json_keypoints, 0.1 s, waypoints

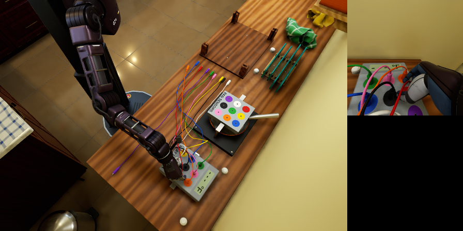R 482 -584 87, 40 12 -91, 34 -94 3, 12, tips 12 22 104, 13 57 105, 5 35 61, -8 34 56, -18 33 50. Base. Camera 476 -764 942, -7 46 -89, 99 12 -2
{"arm": {"points": [434.0, -598.8, 195.7, 476.8, -569.2, 86.4, 487.8, -599.3, 87.3], "thumb": [12.4, 21.6, 104.3], "index": [12.9, 56.9, 105.1], "middle": [5.0, 35.5, 61.0], "ring": [-8.0, 33.9, 55.6], "little": [-17.6, 33.2, 49.5]}, "base": [0.0, 0.0, 0.000]}

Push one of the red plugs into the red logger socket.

{"arm": {"points": [432.7, -601.7, 193.8, 475.6, -567.9, 85.7, 486.8, -598.5, 85.5], "thumb": [12.6, 21.8, 104.3], "index": [12.2, 56.7, 104.7], "middle": [4.6, 39.5, 72.1], "ring": [-8.1, 33.8, 55.7], "little": [-17.4, 33.2, 49.6]}, "base": [0.1, 0.0, 0.000]}
